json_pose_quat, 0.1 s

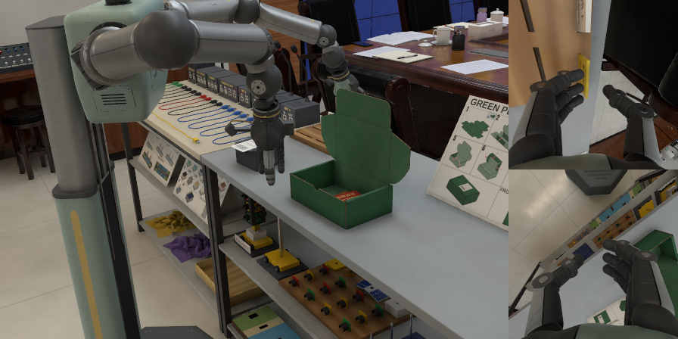R 416 -215 212, 0 18 -98, 0 98 18, 28, tips 0 -24 145, 23 23 146, 0 22 147, -23 22 146. L 692 565 109, 34 22 -91, 76 50 41, 29, tips 0 24 145, 23 -22 147, 0 -22 147, -23 -22 147. Base. Camera 484 -1455 738, -8 92 -38, 100 6 -7
{"right": {"position": [0.416, -0.215, 0.212], "rotation": [0.001, -0.001, 0.996, 0.089], "gripper": 0.028, "thumb": [0.000, -0.024, 0.145], "index": [0.023, 0.023, 0.146], "middle": [0.000, 0.022, 0.147], "ring": [-0.023, 0.022, 0.146]}, "left": {"position": [0.692, 0.565, 0.109], "rotation": [0.102, 0.463, 0.861, 0.183], "gripper": 0.029, "thumb": [0.000, 0.024, 0.145], "index": [0.023, -0.022, 0.147], "middle": [0.000, -0.022, 0.147], "ring": [-0.023, -0.022, 0.147]}, "base": [0.000, 0.000, 0.000]}

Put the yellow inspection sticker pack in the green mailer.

{"right": {"position": [0.416, -0.215, 0.213], "rotation": [0.001, -0.001, 0.996, 0.090], "thumb": [0.000, -0.023, 0.144], "ring": [-0.023, 0.021, 0.146]}, "left": {"position": [0.692, 0.565, 0.102], "rotation": [0.102, 0.462, 0.862, 0.183], "gripper": 0.023, "thumb": [0.000, 0.021, 0.145], "index": [0.023, -0.018, 0.147], "middle": [0.000, -0.019, 0.147], "ring": [-0.023, -0.018, 0.147]}}
